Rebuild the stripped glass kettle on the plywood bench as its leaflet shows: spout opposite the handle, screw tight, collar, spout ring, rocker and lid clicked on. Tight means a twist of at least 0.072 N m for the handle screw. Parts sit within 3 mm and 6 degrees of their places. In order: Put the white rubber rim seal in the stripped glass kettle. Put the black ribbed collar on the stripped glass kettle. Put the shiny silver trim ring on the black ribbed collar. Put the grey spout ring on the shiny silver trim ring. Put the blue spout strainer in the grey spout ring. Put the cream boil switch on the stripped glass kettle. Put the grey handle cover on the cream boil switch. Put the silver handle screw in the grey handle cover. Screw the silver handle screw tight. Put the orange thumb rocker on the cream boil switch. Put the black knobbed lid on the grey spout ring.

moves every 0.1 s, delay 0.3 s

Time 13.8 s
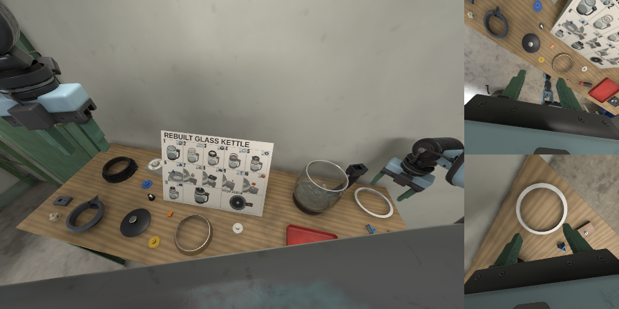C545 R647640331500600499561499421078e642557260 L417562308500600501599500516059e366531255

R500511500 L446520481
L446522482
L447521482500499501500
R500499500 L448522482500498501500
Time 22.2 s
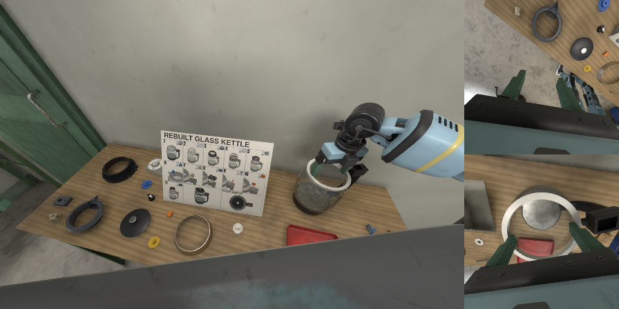C545 R584612334500600500599500511101e634560276 L363587289500600500598500519059e355545213

R500500500
hold
hold
hold
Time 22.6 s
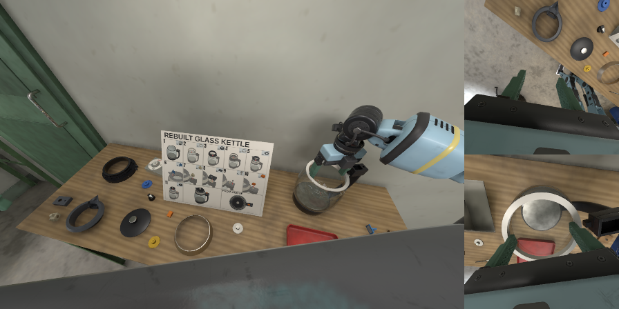C545 R584613334500600500599500511101e634561276 L363587289500600500598500519059e356545214

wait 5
R500500500500500500490
R500500500500500500490
R500500500500500500490
R500500500500500500495
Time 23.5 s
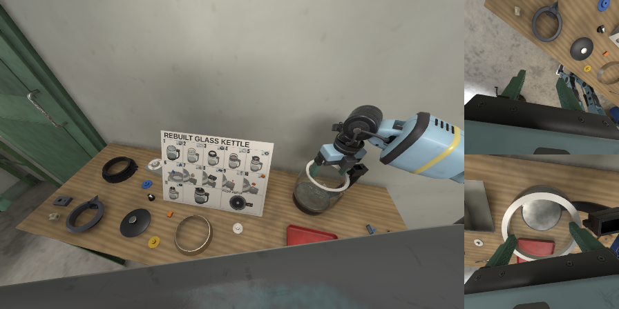C545 R583613334500600500599500511101e634561276 L363587289500600500598500519059e355545213

hold
hold
R501492500
R502477499500502500500
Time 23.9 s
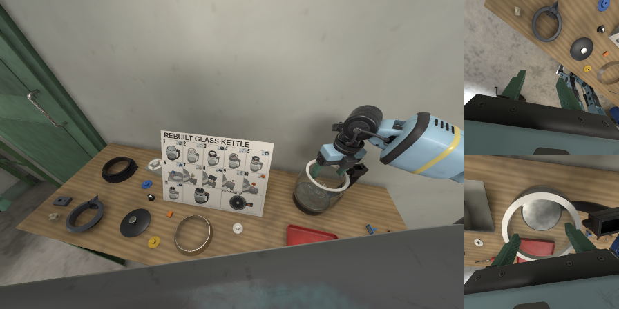C545 R583613334500600500599500511086e634561276 L363587289500600500598500519059e355545213

R511465496500506500496
R524459491500512500500
R537462485499517500500
R546468481499520500500
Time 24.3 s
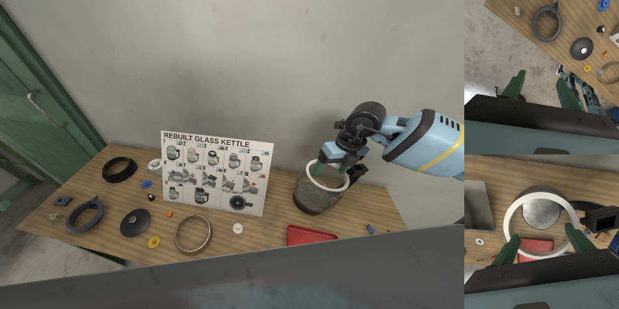C545 R584607334500600500600500509082e635558275 L363587289500600500598500519059e355545213

R549475480500519500500
R547480481500516500500
R538487484499511500500
R527493489499506500500
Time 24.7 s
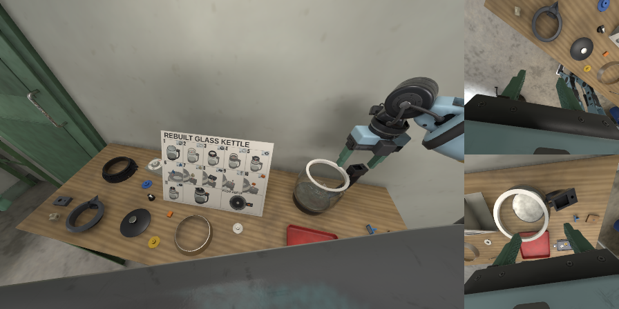C545 R598593328500600500599500487082e641552266 L363587289500600500598500519059e356545213

R516497494500503499500
hold
R501500499500500500500
hold
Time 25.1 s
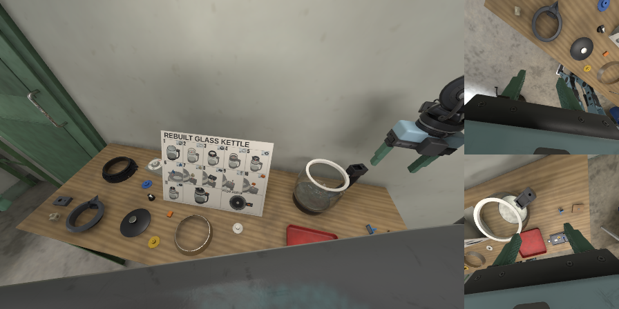C545 R615587322499600500595500470082e645545253 L363587289500600500598500519059e355545214

hold
B500500497
B501500489
B502500476
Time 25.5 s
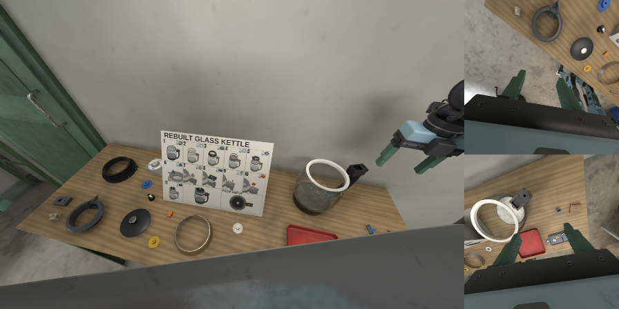C545 R616586321500600500595500469082e646544251 L363587289500600500598500519059e356545213

B503500463
B504500452
B505499443
B506499434
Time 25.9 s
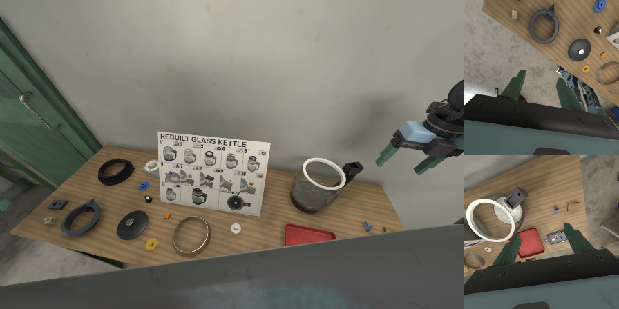C545 R616586321500600500595500469082e646544251 L363587289500600500598500519059e356545214

B506499428
B506499424
B506499423
R500500500 B506500423
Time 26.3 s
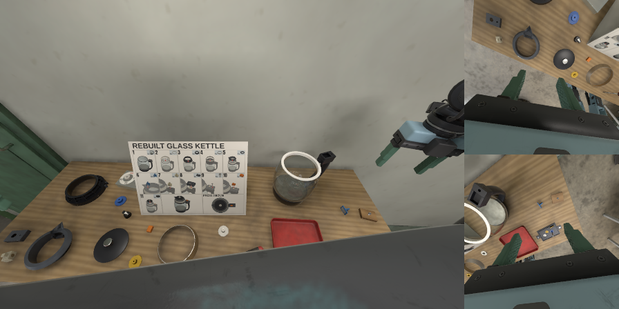C545 R616586321500600500595500469082e646544251 L363587289500600500598500519059e356545214

B506500426
B506499430
B505499437
B504500446
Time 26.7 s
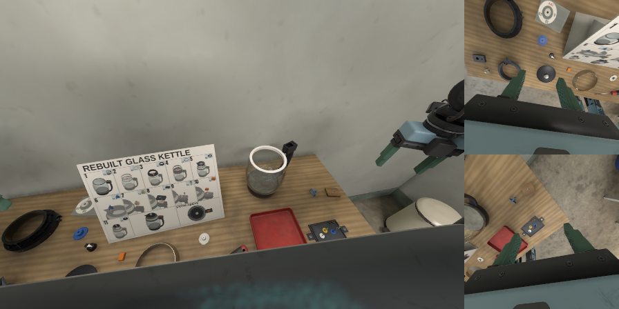C545 R616586321500600500595500469082e646544247 L363586289500600500598500519059e355545218

B504500457
B503500468
B502500480
hold
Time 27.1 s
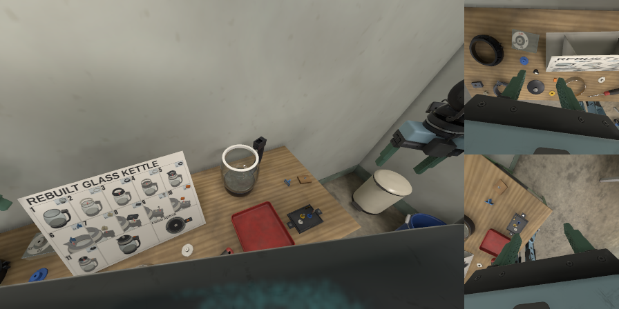C545 R616586321500600500595500469082e645544251 L363586288500600500598500519059e355545213

hold
hold
hold
hold
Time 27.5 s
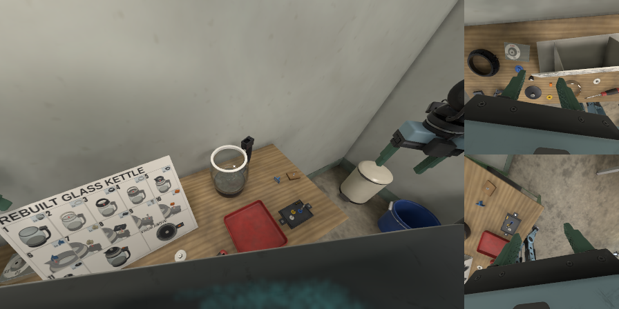C545 R616586321500600500595500469082e646544251 L363587288500600500598500519059e355545213

L499500498
L494501488500498500500
L487504476500495500500
L478510463500489500500
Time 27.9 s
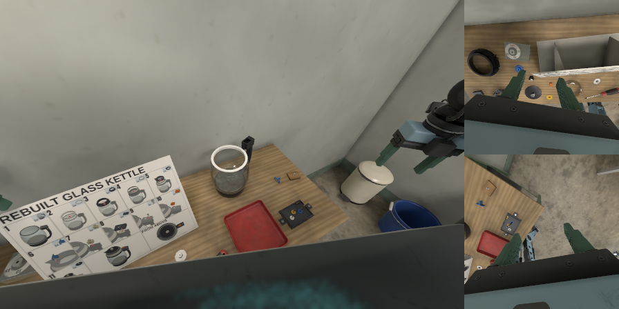C545 R616586321500600500595500469082e646544251 L363587288500600500598500519059e356545213

L469516454500483500500
L463521453500479500500
L460523456500476500500e512506461
L457525461500473500500e511506470
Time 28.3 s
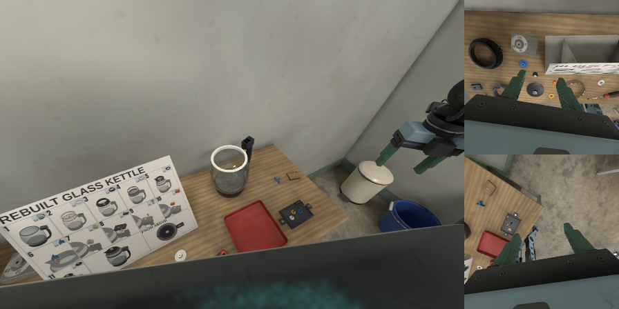C545 R616586321500600500595500469082e646544251 L356590276500600500595500530059e357546203

L455526465500472500500e508504480
L452529468499471501500e505502488
L451530472500471501500e502502495
L451533476500472501500e499502503
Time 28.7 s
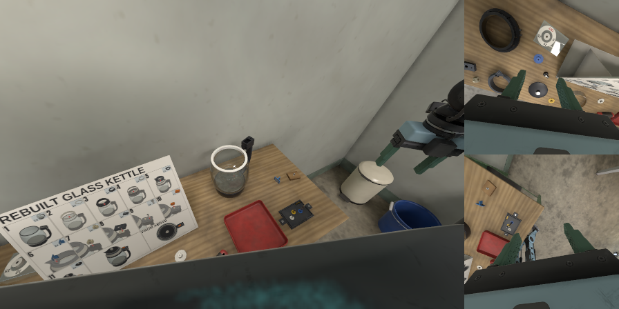C545 R616586321500600500595500469082e646544251 L336602256501600500575499567059e362548184

L451536481500473501500e494502514
L454541486500476500500e491503523
L458544491500478500500
L467547495500483501500
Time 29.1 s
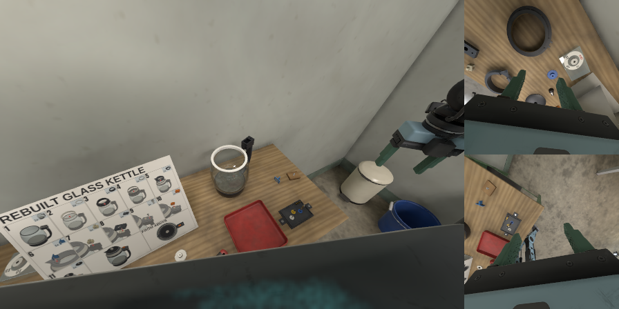C545 R616586321500600500595500469082e646545251 L318614246500600500545500589059e363549184

L477546499500488501500
L488536500501494501500
L496525502
L500514501
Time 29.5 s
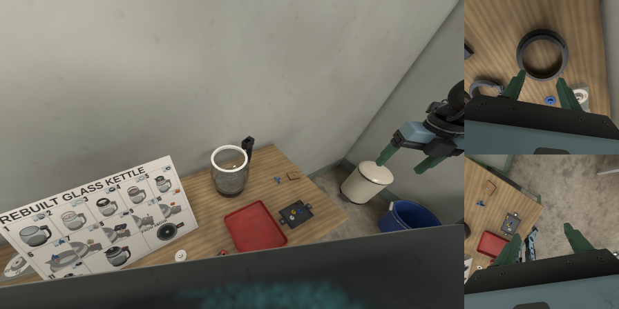C545 R616586321500600500595500469082e646544251 L302633242501600500517500599059e358550196

hold
hold
hold
hold
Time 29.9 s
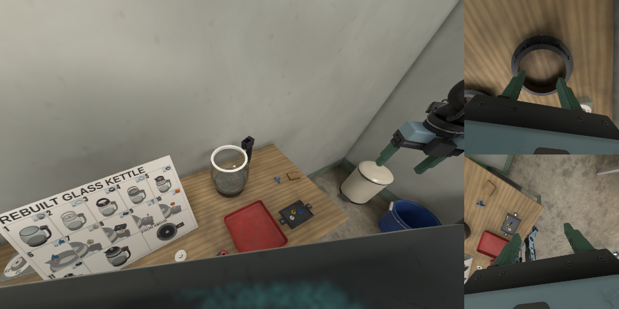C545 R616586321500600500595500469082e646544251 L300642242500600500514500599059e356551205

L501508501499502500500
L502517501499504500500
L502522501
L501521500
L501517500
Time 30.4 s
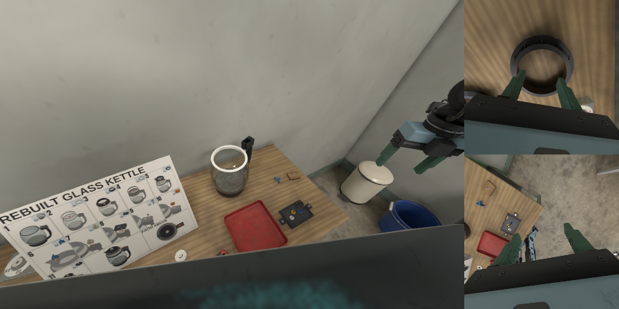C545 R616586321500600500595500469082e646544251 L300645243500600500516500599059e356551206

L500512500500500500540
L500507500500500500540
L500504500500500500540
L500502500500500500528
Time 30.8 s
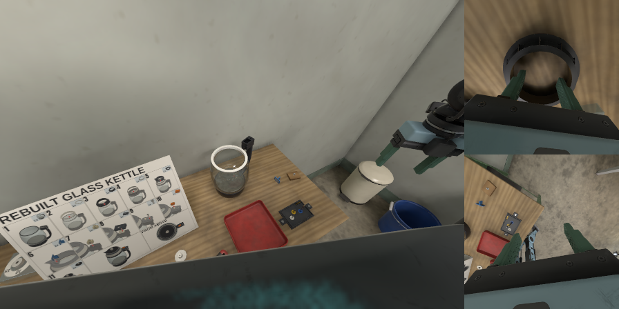C545 R616586321500600500595500469082e646544251 L300653243500600499517500599068e356552215

hold
hold
hold
hold
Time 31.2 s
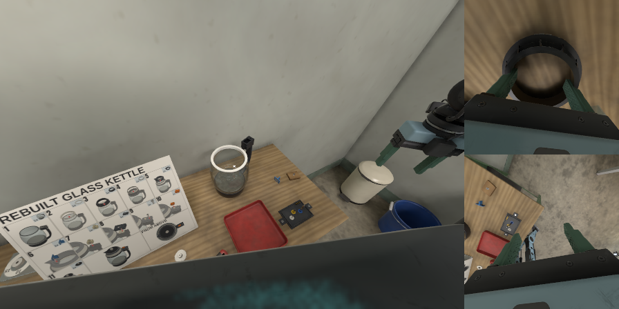C545 R616586321500600500595500469082e645544251 L300654243500600499517501599089e355553216

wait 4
L502485500
L503468500
Re499500500 L504452501e504490458
L507444502
L513438504
L519438507
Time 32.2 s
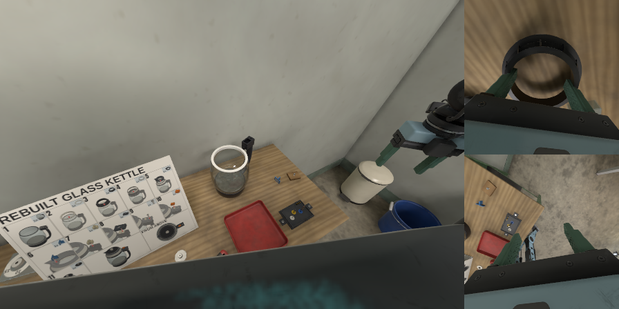C545 R616586321500600500595500469082e646544251 L301647243500600500517500598089e356551208

L525442508
L530445510
L536449513
L541453515
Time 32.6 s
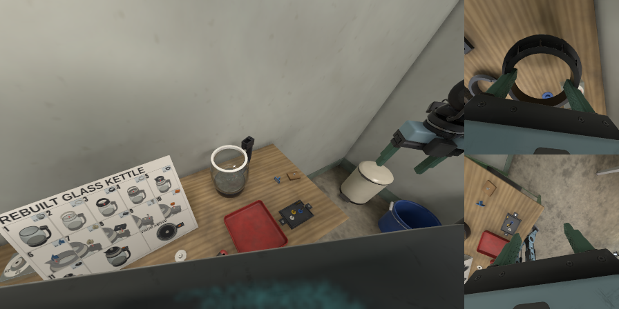C545 R616586321500600500595500469082e646544251 L306623244500600500517500598089e359547193

L545457517
L548462519
L551466520e499501502
L553470521e497503507
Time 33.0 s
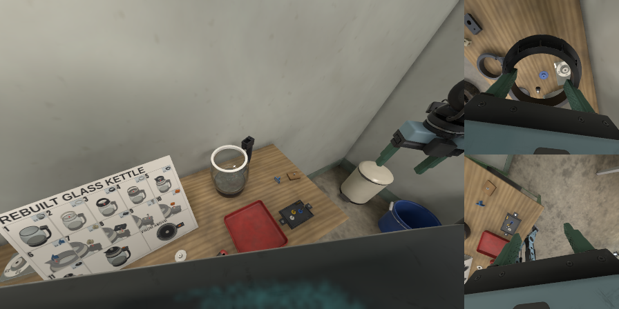C545 R616586321500600500595500469082e646544251 L323598250500600500517500599089e362544184

L554473524500501499500e494501514
L556477525e492500520
L557480526e491499526
L558484526e490500533
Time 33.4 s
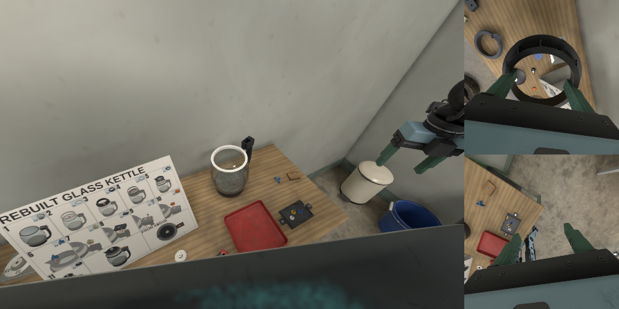C545 R616586321500600500595500469082e646544251 L342585258500600500517500599089e362544185

L558486527
L558487528
L558491528
L558492529
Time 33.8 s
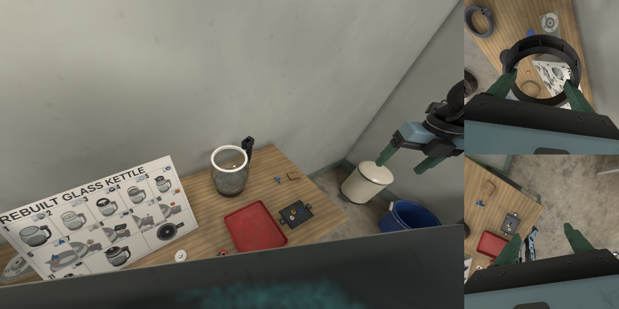C545 R616586321500600500595500469082e646544251 L368576270500600500518500598089e357544200

L558494530
L557496530e506494563
L557498530
L556499531
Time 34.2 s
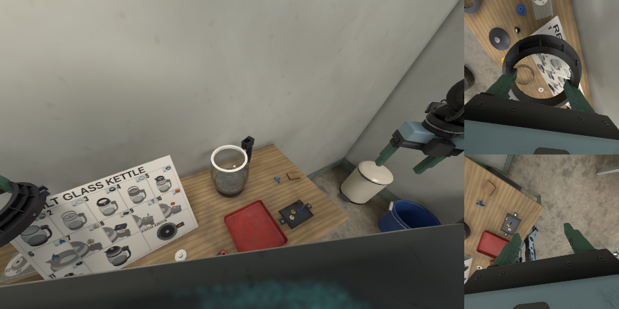C545 R616586321500600500595500469082e646545251 L389572281500600500518500598089e355543218

L556501532
L555504532
L555505532e532488553
L555505532e535485548
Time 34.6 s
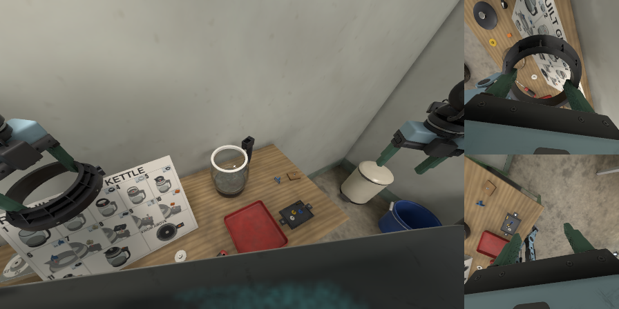C545 R616586320500600500595500469082e646544251 L413570294500600499518501598089e360540245

L553506533e539490545
L553510534e542498544
L553510535
L552512535
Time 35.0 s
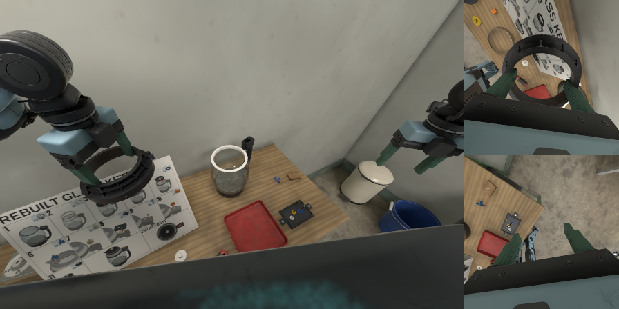C545 R616586321500600500595500469082e646544251 L437572308500600499518501598089e374536269

L551513535
L550515536
L549517536
L548520536
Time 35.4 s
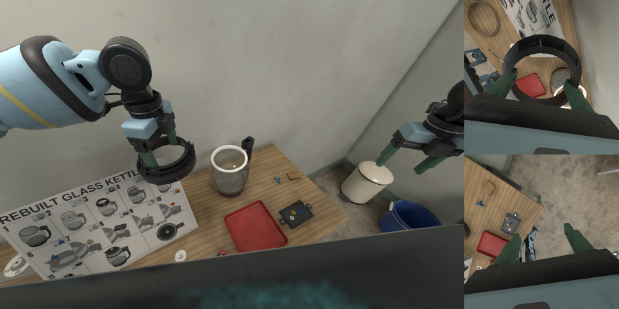C545 R616586321500600500595500469082e646544251 L459577323500600499518501598089e394536287

L547523537e556507515
L544525536e557508511
L537529532e552513506
L529532526e544519502
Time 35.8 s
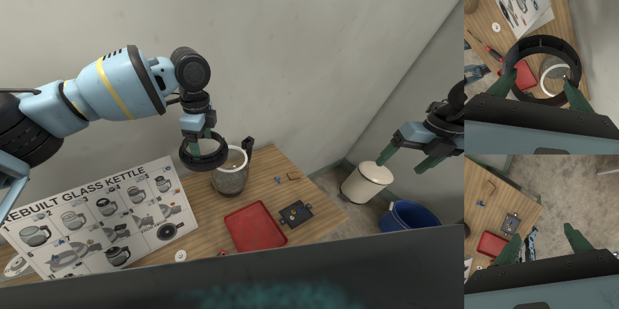C545 R616586321500600500595500469082e646544251 L481584338500600499518501598089e417539298

L516528516e526519500
L505523507e508514499
L499513503e499507499
hold
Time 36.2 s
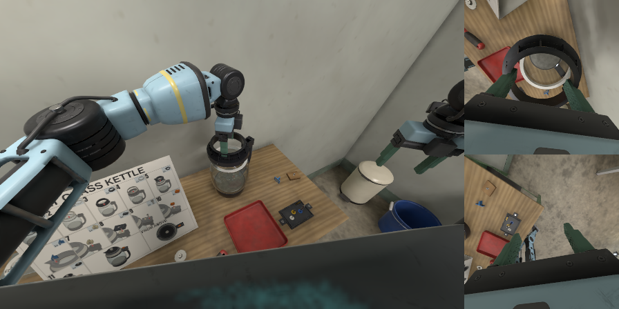C545 R616586321500600500595500469082e645544251 L497596352500600499518501598089e440544301

L498502500500500500500
hold
hold
hold
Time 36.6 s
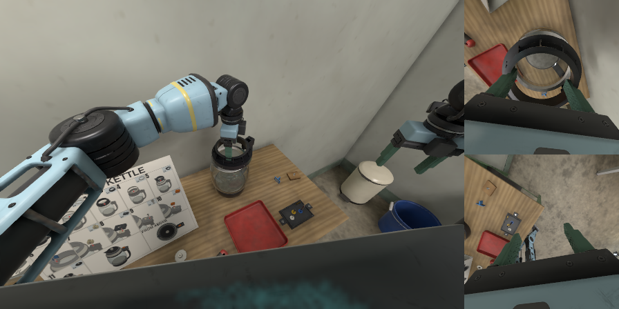C545 R616586321500600500595500469082e646544251 L499601354500600500518499598089e443548301

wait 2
L498503501
L497505502498500501500
L496506502
L495508502497500502500
